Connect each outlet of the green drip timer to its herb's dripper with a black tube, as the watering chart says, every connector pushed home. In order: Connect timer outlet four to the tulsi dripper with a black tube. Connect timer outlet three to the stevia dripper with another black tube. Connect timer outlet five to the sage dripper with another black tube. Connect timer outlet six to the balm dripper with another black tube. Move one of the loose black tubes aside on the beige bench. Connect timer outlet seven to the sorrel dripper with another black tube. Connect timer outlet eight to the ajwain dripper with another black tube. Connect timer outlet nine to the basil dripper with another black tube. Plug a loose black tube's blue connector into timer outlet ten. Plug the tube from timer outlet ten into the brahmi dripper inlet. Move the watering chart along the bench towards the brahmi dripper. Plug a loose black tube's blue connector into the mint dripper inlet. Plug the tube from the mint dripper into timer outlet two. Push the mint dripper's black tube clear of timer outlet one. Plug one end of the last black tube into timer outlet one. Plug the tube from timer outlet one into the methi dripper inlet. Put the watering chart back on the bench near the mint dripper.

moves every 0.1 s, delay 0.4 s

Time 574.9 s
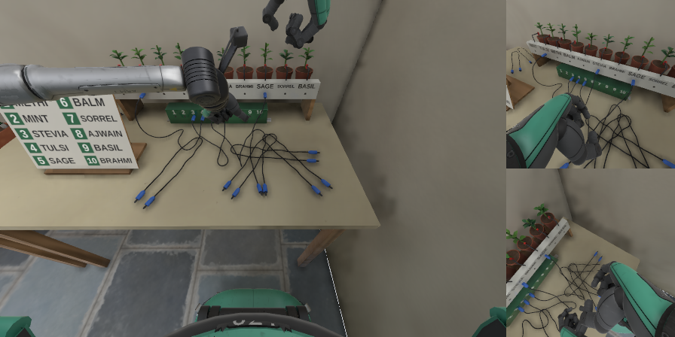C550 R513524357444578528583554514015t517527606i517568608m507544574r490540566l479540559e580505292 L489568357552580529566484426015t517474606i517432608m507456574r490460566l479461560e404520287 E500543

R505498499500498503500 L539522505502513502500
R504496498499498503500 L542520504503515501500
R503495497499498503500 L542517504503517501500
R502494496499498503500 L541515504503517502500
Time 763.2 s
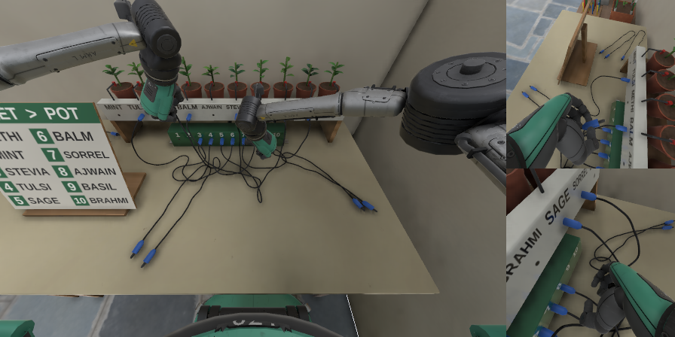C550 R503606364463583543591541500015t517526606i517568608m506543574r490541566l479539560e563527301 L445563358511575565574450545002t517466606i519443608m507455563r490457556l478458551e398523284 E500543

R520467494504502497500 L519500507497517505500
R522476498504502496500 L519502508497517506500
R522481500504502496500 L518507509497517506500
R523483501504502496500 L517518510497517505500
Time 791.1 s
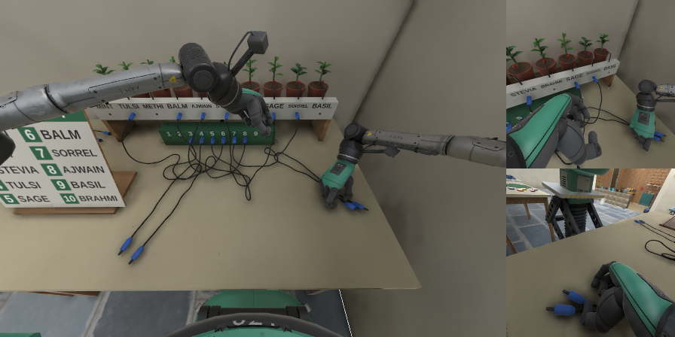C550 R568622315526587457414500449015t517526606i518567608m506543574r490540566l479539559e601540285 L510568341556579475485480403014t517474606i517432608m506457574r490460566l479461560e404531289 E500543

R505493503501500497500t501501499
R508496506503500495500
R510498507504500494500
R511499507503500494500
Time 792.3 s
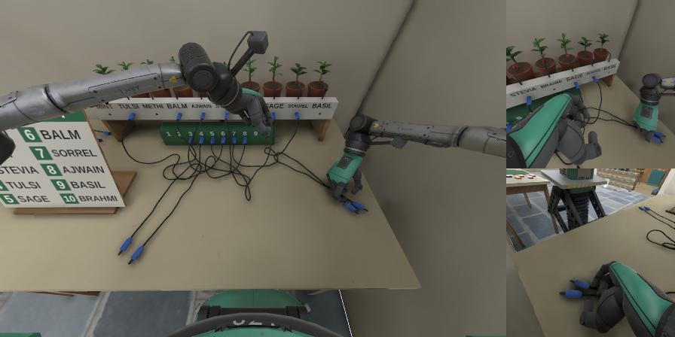C550 R576618320537585464415516449015t517526607i518567608m506543574r490540566l479539559e602536284 L510568341556579475485480403014t517474606i517432608m506457574r490460566l479461560e404531289 E500543

hold
R499500499
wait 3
R501502500
R501505499
R501506499
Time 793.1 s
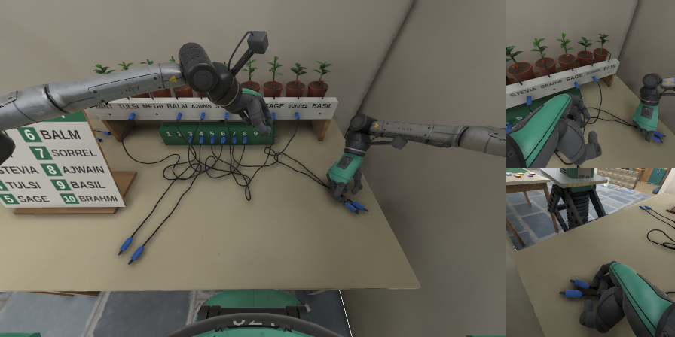C550 R575618320537586464415516449015t517526607i518567608m506543574r490540566l479539559e602536284 L510568341556579475485480403014t517474606i517432608m506457574r490460566l479461560e404531289 E500543

R501505499
R500503499
hold
R500500500
hold
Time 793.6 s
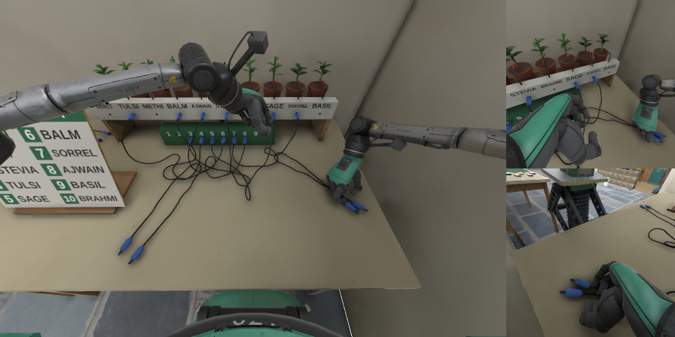C550 R576620319537586464415516449015t517526607i518567608m506543574r490540566l479539559e602537284 L510568341556579475485480403014t517474606i517432608m506457574r490460566l479461560e404531289 E500543

hold
Ri499500500
hold
R500501500i499501500
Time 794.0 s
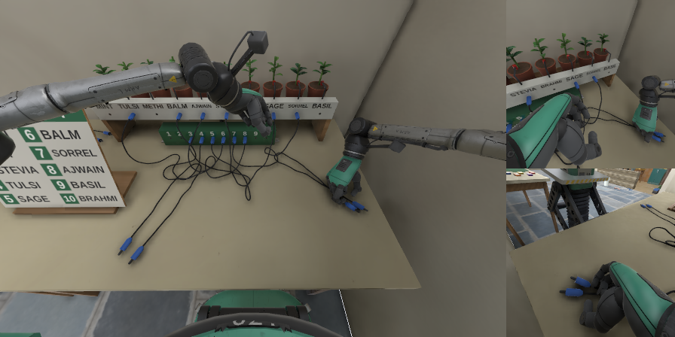C550 R576620319537586464415516449015t517526607i518567608m506543574r490540566l479539559e602537284 L510568341556579475485480403014t517474606i517432608m506457574r490460566l479461560e404531289 E500543

R500502500
hold
hold
hold
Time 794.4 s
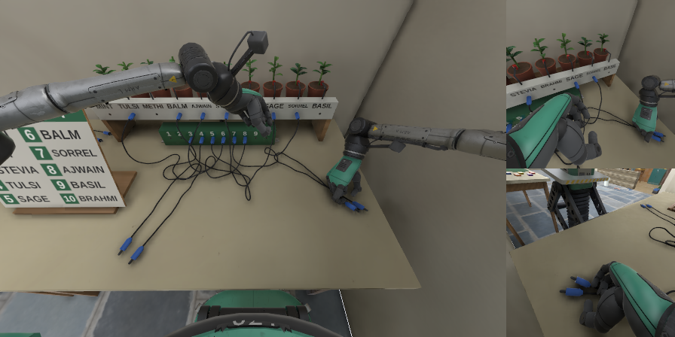C550 R576620319537586464415516449014t517526607i517567608m506543574r490540566l479539559e602537284 L510568341556579475485480403014t517474606i517432608m506457574r490460566l479461560e404531289 E500543

R497501498
R494500496i499501501
R492500495
R492500494i499502502e500496501
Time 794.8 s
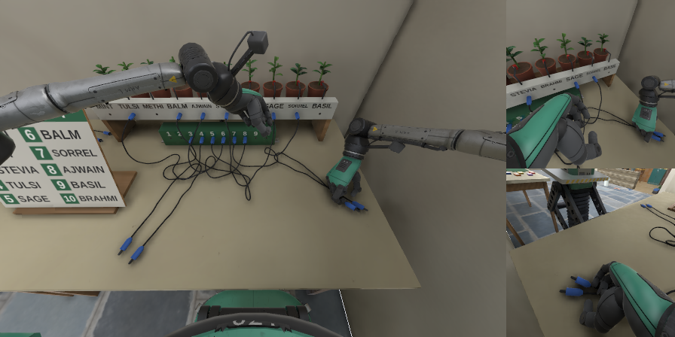C550 R576621319537586464415516449014t517526607i517567607m506543574r490540566l479539559e602537284 L510568341556579475485480403014t517474606i517432608m506457574r490460566l479461560e404531289 E500543

R492501494
R492501494i499503502
R493501495
R493500495
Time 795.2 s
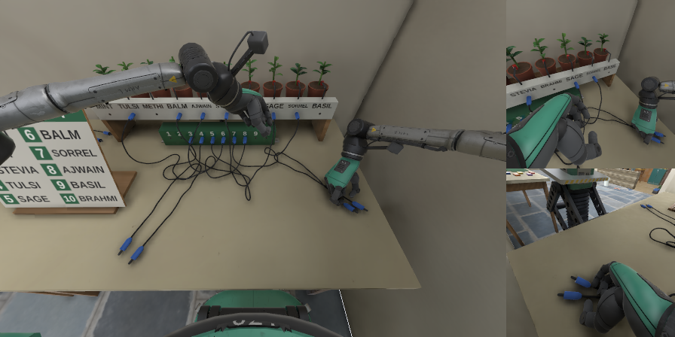C550 R574621318537586464415516449014t517526607i517567607m506543574r490540566l479539559e602537284 L510568341556579475485480403014t517474606i517432608m506457574r490460566l479461560e404531289 E500543

R493500495i499504502
R493500495i499504502
R495497496499500500500i499504502
R498493499i499505502
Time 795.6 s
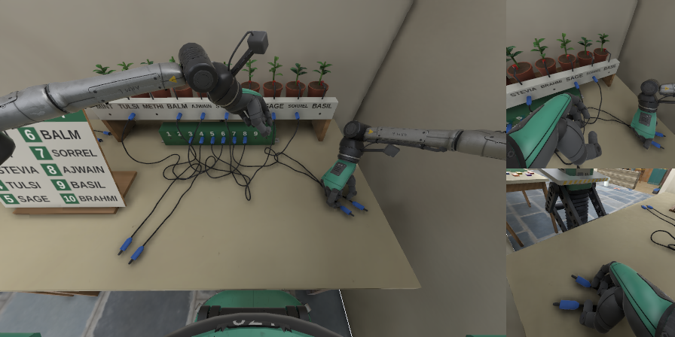C550 R571621316537586464415516449014t517526607i517566607m506543574r490540566l479539559e602536284 L510568341556579475485480403014t517474606i517432608m506457574r490460566l479461560e404531289 E500543

R498488501498500504500
R497484503496500507500i500499499
R496483504495500509500
R495485504495500509500i501497499
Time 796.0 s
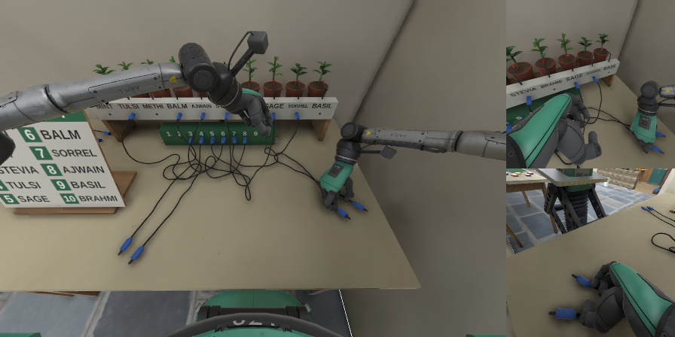C550 R568620314537586464415516449015t517526607i517568608m506543574r490540566l479539559e603536284 L510568341556579475485480403014t517474606i517432608m506457574r490460566l479461560e404531289 E500543

R497491502i500498499
R499496501498500502500
hold
R500500500500500500500
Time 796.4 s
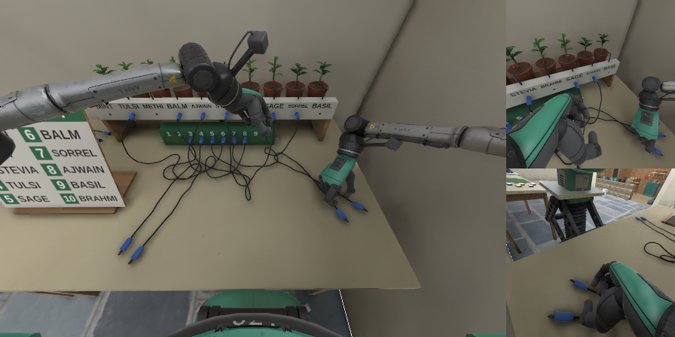C550 R567615315530587460414506449016t517526607i517569609m506543574r490540566l479539559e603535284 L510568341556579475485480403014t517474606i517432608m506457574r490460566l479461560e404531289 E500543

R500499500
R497495504499500500500 L499500500
R492489510498500501500 L496499499
R484479518497501501500 L492498499499502499500
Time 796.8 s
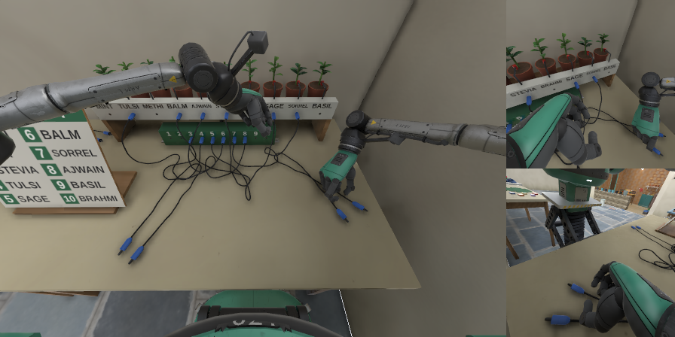C550 R566612316525586457414500449015t517526607i517568608m506543574r490540566l479539559e602536284 L510568341556579475485480403014t517474606i517432608m506457574r490460566l479461560e404531289 E500543

R477470524497502502500 L490497499499503499500
R472465525497503501500 L488497499499504499500
R471463522498504501500 L487496499499505499500
R469462519500505500500 L487497499498505499500
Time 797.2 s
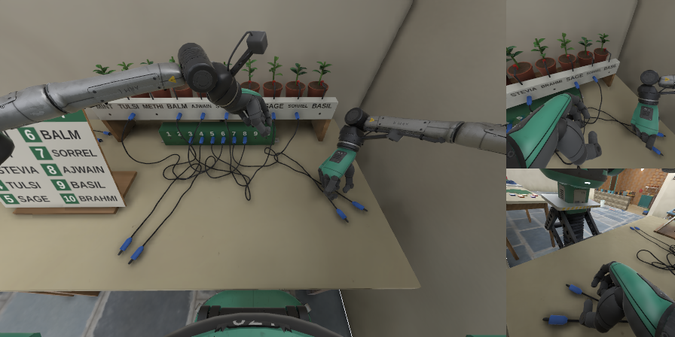C550 R564610318525586456414499449015t517526607i517568608m506543574r490540566l479539559e600536286 L510568341556579475485480403014t517474606i517432608m506457574r490460566l479461560e403531288 E500543

R469461518501505499500 L487497499497505499500
R468461516503505498500 L486497498497506499500
R467461516505505497500 L486496498498506499500
R468461516506504496500 L486496499498505498500
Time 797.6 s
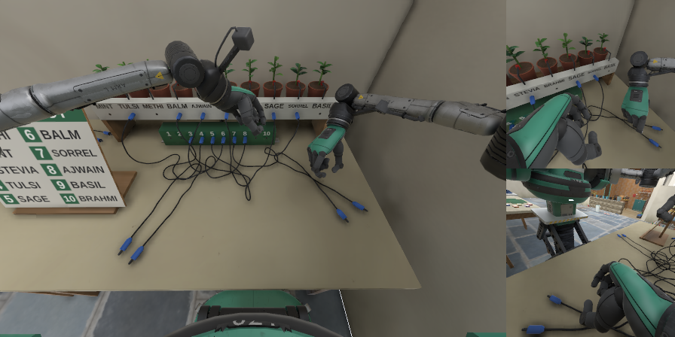C550 R553596327521585451412495453015t517526607i517568608m506543574r490540566l479539559e591533292 L505566340555578471479479404014t517474606i517432608m506457574r490460566l479461560e400532286 E500543

R471464516506503496500 L487496499498504499500
R478473514505502496500 L490497499
R486483510504502497500 L494498500500501500500
R494492505
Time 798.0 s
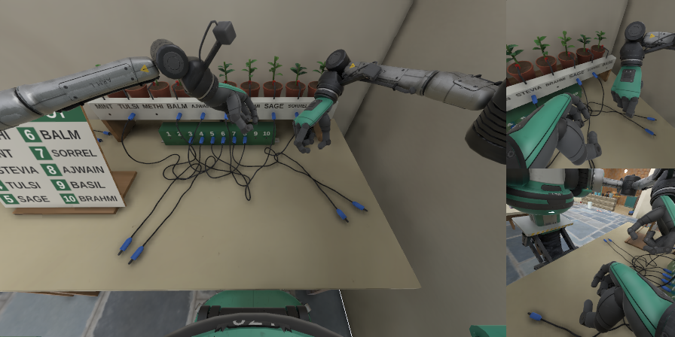C550 R540580335520586454409500460015t517526607i517568608m506543574r490540566l479539559e583527296 L499565340554576464471476407014t517474606i517432608m506457574r490460566l479461560e397533283 E500543

R499497501
hold
hold
B499499500
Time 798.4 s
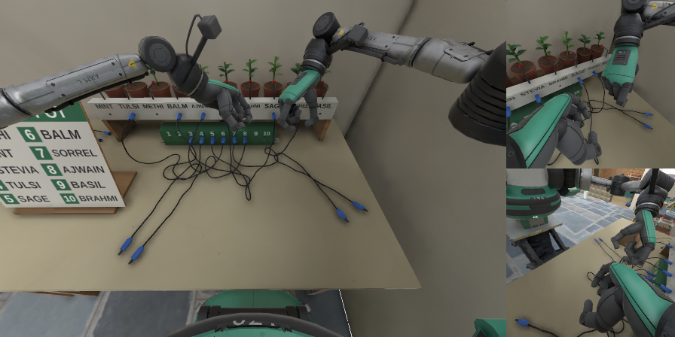C550 R530569341524588459407508463015t517526607i517568608m506543574r490540566l479539559e575521298 L495564339553575461467475409014t517474606i517432608m506457574r490460566l479461560e396534282 E500543

B492496500
B480489500
B468482500
B461478500
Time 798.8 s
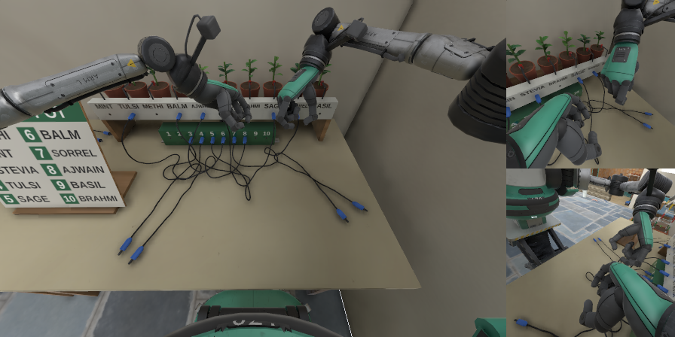C550 R530568341524588460407508464015t517526607i517568608m506543574r490540566l479539559e574520298 L495564339553575461467475409014t517474606i517432608m506457574r490460566l479461560e395534282 E500543

B460478500
B466481500
B478488501
L497502505499500499500
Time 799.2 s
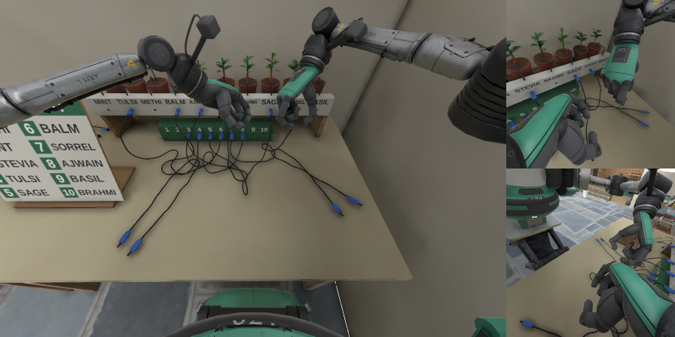C551 R530568341524588459407508463015t517526607i517568608m506543574r490540566l479539559e575520297 L495564339553575460467475409014t517474606i517432608m506457574r490460566l479461560e397533280 E500543

hold
hold
L500500500
hold
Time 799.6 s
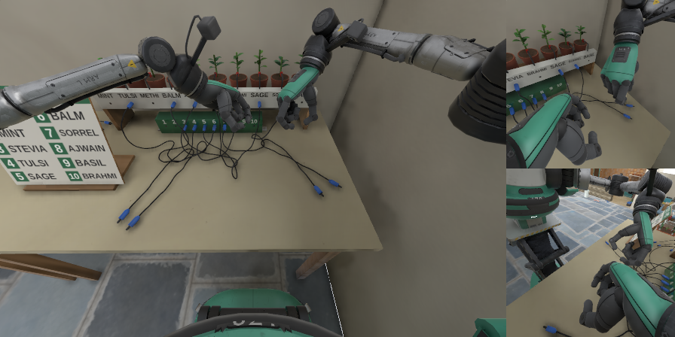C550 R529568342523589460407508464015t517526607i517568608m506543574r490540566l479539559e574521300 L495563340553576461467476409014t517474606i517432608m506457574r490460566l479461560e395534284 E500543

hold
hold
hold
R502507500 L501503501
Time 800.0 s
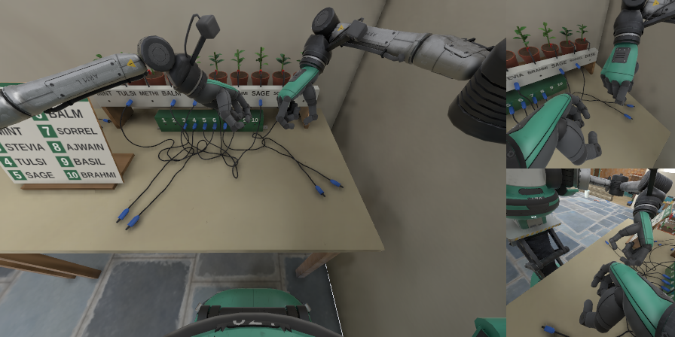C550 R530568341524588460407508463015t517526607i517568608m506543574r490540566l479539559e575520298 L495564339554574460467475409014t517474606i517432608m506457574r490460566l479461560e396534281 E500543

R507514497499499500500 L505507500501501500500
R515526494498499499500 L511515501501503499500
R522535493497498499500 L515522502502505499500
R528539494496497501500 L518528503503507498500
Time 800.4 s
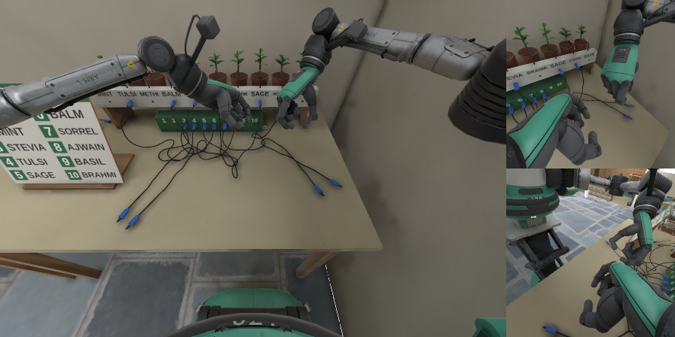C550 R530568341524588460407508464015t517526607i517568608m506543574r490540566l479539559e575520298 L495564339553575460467475409014t517474606i517432608m506457574r490460566l479461560e396534282 E500543

R531539495496497502500 L520530503503508497500
R528541495497498503500 L518528503503507498500
R522544494498498503500 L515524502503505498500
R517545493500499503500 L512519501502504499500
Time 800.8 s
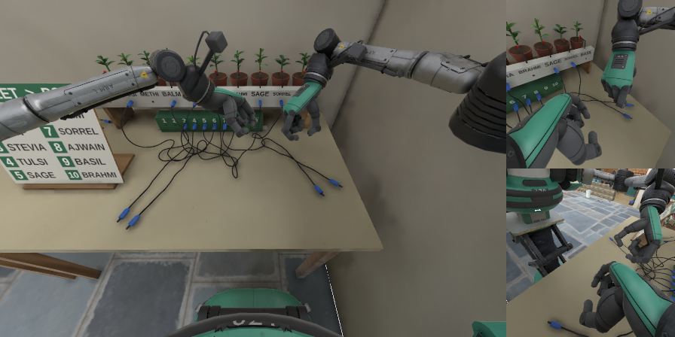C550 R535578340525587458408508462015t517526607i517568608m506543574r490540566l479539559e578525298 L499570340552575459463477410014t517474606i517432608m506457574r490460566l479461560e398537284 E500543

R512543493 L509516501501503499500
R508533495500500501500 L507510501
R504522497500500501500 L504506501
R501511499
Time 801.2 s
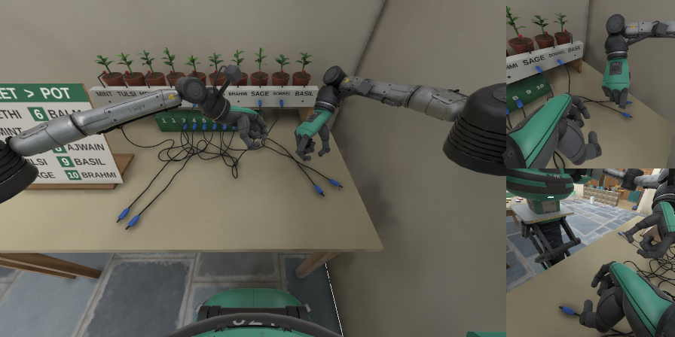C550 R546596337523586454409502458015t517526607i517568608m506543574r490540566l479539559e581534297 L506581341550575457453482413014t517474606i517432608m506457574r490460566l479461560e404543287 E500543

L500501499
hold
hold
hold
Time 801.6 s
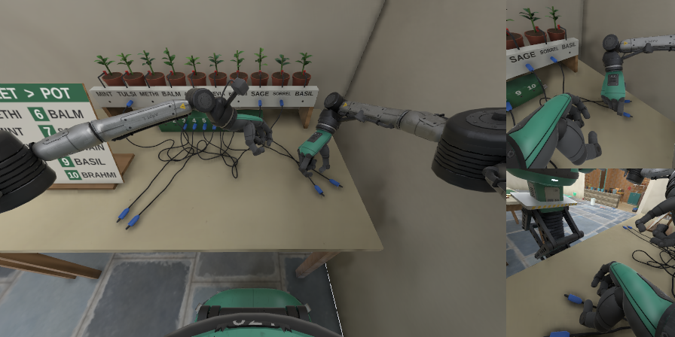C550 R550610334521586454409500458015t517526607i517568608m506543574r490540566l479539559e581541296 L509586342550575456451483415014t517474606i517432608m506457574r490460566l479461560e407546288 E500543

hold
hold
L500499499
hold
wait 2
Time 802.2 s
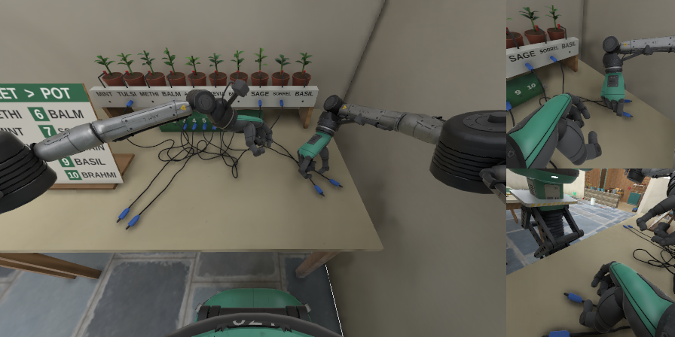C550 R550611334521586454409500458015t517526607i517568608m506543574r490540566l479539559e581542296 L509587342550575456451483415014t517474606i517432608m506457574r490460566l479461560e407546288 E500543

R503507492
R506514485
R508517481
R507516482
R504516489
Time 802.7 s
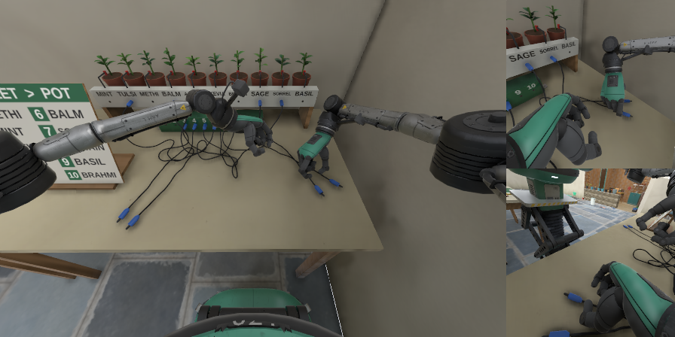C550 R550611334521587454409500458015t517526607i517568608m506543574r490540566l479539559e581542296 L509587341550575456451483415014t517474606i517432608m506457574r490460566l479461560e407546288 E500543

R501514496
R500510500
R500507500
R500504500501500500500
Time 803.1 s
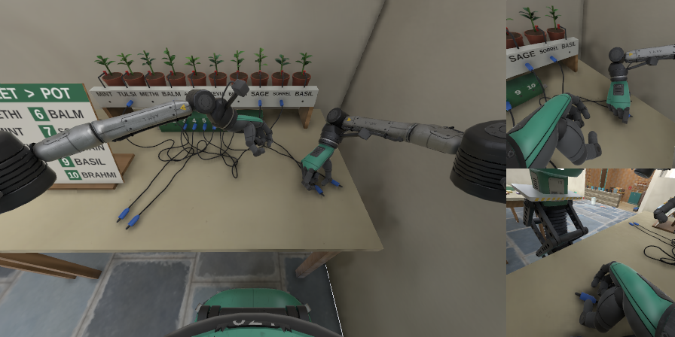C550 R553618327521586454409500458015t517526607i517568608m506543574r490540566l479539559e588543292 L509587342550575456451483415014t517474606i517432608m506457574r490460566l479461560e406546288 E500543

hold
Rt499500500
hold
Rt499502500i500497500
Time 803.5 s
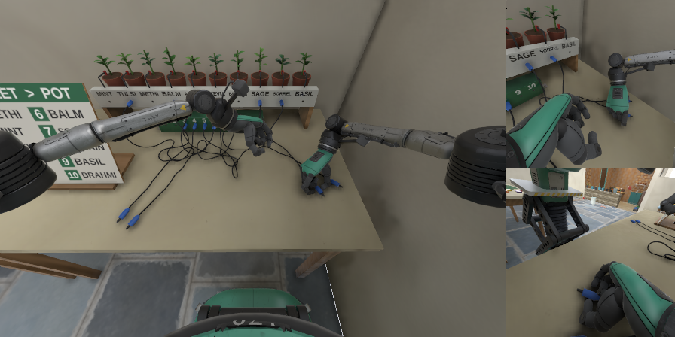C550 R553622327521586454409500458015t518526606i517568608m506543574r490540566l479539559e588545292 L509587341550575456451483415014t517474606i517432608m506457574r490460566l479461560e407546288 E500543

R500500500t500505500i501495500
hold
Ri501495500
Ri500495500
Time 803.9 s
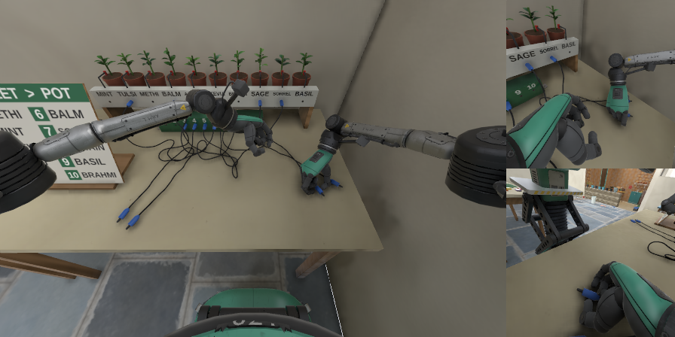C550 R553622327521587455409500458015t518526606i517568608m506543574r490540566l479539559e588545292 L509587342550575456451483415014t517474606i517432608m506457574r490460566l479461560e407546288 E500543

Rt499502500i500495500
Rt499502500i500495500
Rt500503500i501495500
Rt500501499i501498499
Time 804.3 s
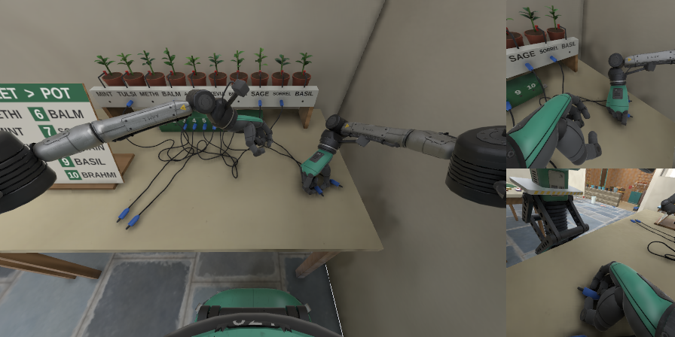C550 R553622327521587455409500458007t518531606i518562608m506543574r490540566l479539559e588545292 L509587341550575456451483415014t517474606i517432608m506457574r490460566l479461560e407546288 E500543

Rt500507497i501493496m500500498r500500498l500500498
Rt501512494i502489493m500500497r500500497
Rt500508497i501493496m500500497l501500497
Rt500505498i501494498m500500497r500500497
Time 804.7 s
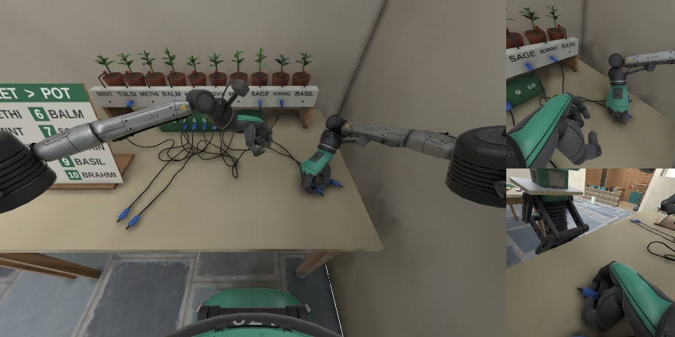C550 R553622327521587455409500458004t518532607i518558608m506543574r490540566l479539559e588545292 L509587342550575456451483415014t517474606i517432608m506457574r490460566l479461560e407546288 E500543

Rm500500497r500500497l501501498
Rm500500497l500500498
Ri501494497m500500497r500500497l500500498
Rt501507497i502493496m500500497l500500498
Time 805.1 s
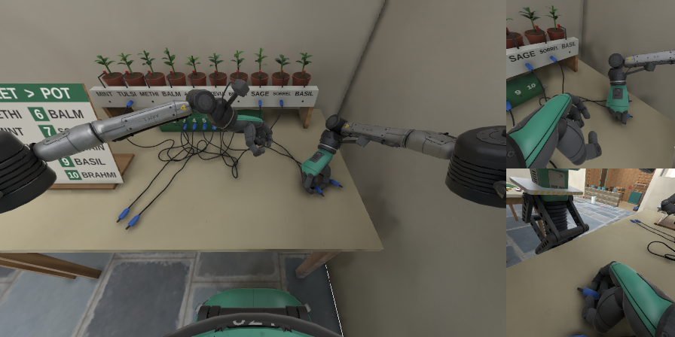C550 R553622327521587455409500458002t518534606i519557607m506543571r490540563l479539557e588545292 L509587341550575456451483415014t517474606i517432608m506457574r490460566l479461560e407546288 E500543

Rt500505498i501494497m500500497r500501497l500501498
Rm500500497l500501498
Rr500501498l500501498
R500499500t501507497i502493496m500501498r500501498
R500497500t500505498i501494497l500501499
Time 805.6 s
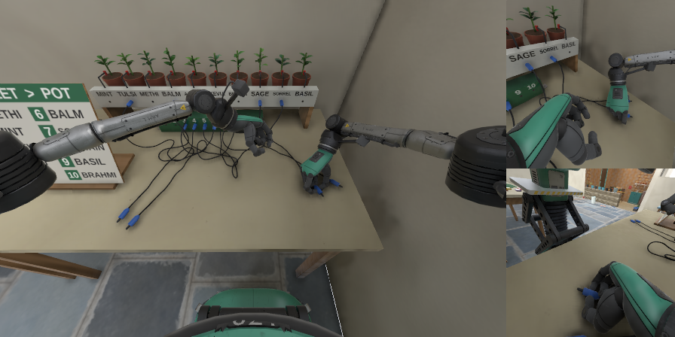C550 R553622327521587455409500458002t518534606i519557608m506543566r490540559l479540554e588545292 L509587342550575456451483415014t517474606i517432608m506457574r490460566l479461560e407546288 E500543

R500495500m500501499r499501499
R500489499r499502499
R499484500t501505497 L500501500
R499480504 L502505500
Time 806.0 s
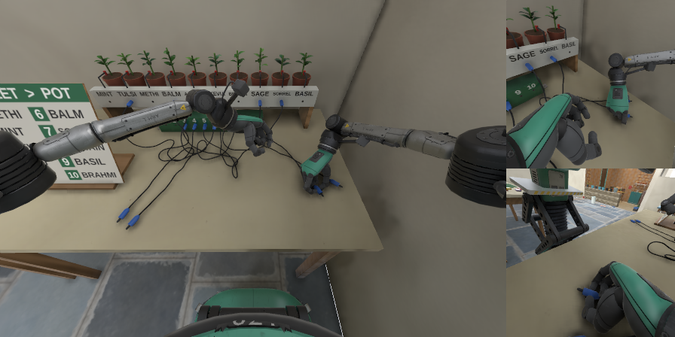C550 R553622327521587455409500458002t517534606i519557608m507544564r490541557l478541552e588545292 L509587342550575456451483415014t517474606i517432608m506457574r490460566l479461560e407546288 E500543

R498476509500501500500e497487504 L504511499501500499500
R497470513500502499500 L508515499501500498500
R497464516500503499500 L511517500502501498500
R498460518501504499500 L515517499503501498500
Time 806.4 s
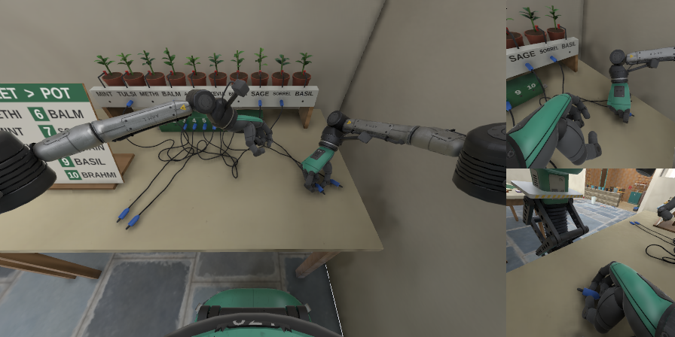C550 R553618327521587455409500458003t517534606i518557608m506545563r490543556l478542551e590543292 L509587342550575456451483415014t517474606i517432608m506457574r490460566l479461560e407546288 E500543

R498456520502505499500 L519516498503501498500
R498454521502506499500 L524513497504502499500
R498454521503507499500 L528511497504503499500
R497455522504508498500 L534507497505504500500e524502510
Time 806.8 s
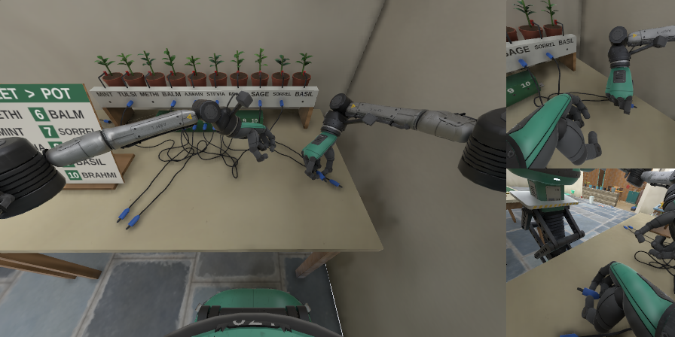C550 R552606332521587455408501460003t518534606i518557608m506545563r490543556l478542551e588537293 L512593342551575457450485415014t517474606i517432608m506457574r490460566l479461560e409550288 E500543

R496455522505509498500 L538505496506505500500e528500511
R494455521505510498500 L544503496507506501500
R490456520506510498500 L547503496507506502500
R485460518506509498500t500506497i501493496 L550506496507506503500
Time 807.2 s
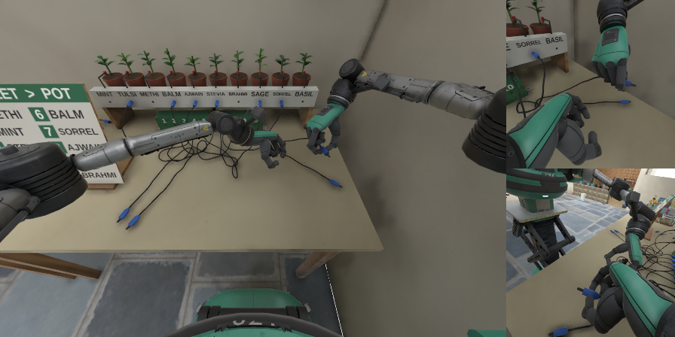C550 R551588341518588456405504469003t518534606i518557608m506545563r490543556l478542551e586530295 L522599341551576459447490416014t517474606i517432608m506457574r490460566l479461560e415553291 E500543

R480464516507508498500t500505498i501494497 L549510497507506503500
R473468514506507498500 L546515499506505504500
R469472511505505499500t501505498 L541519501506504504500
R472480507504503499500 L530519501504503503500
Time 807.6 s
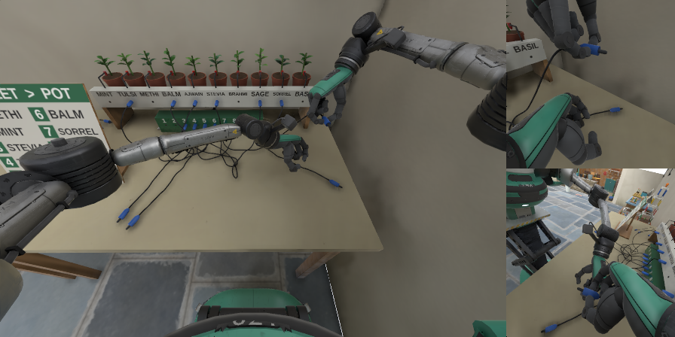C550 R548569351515591461402509483003t518534606i518557608m506545563r490543556l478542551e581522296 L540601340547580462440497420014t517474606i517432608m506457574r490460566l479461560e430553295 E500543

R480489503 L517515501503502502500
R490495501 L507507502
R497498500 L502502501501500501500
hold
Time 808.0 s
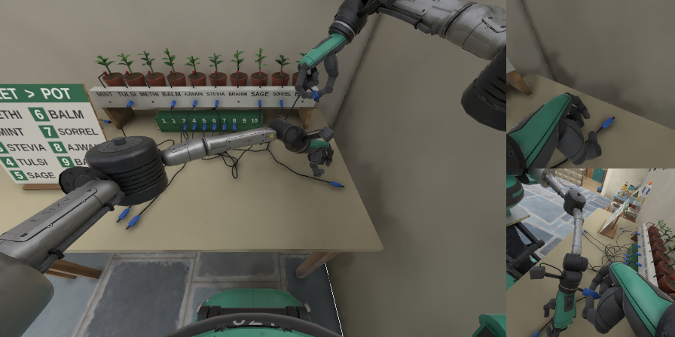C550 R538556357514594468401512494003t517534606i518557608m506545563r490543556l478542551e574515298 L559607339539585465433500425014t517474606i517432608m506457574r490460566l479461560e451555296 E500543

hold
R500500500501500500500
hold
hold
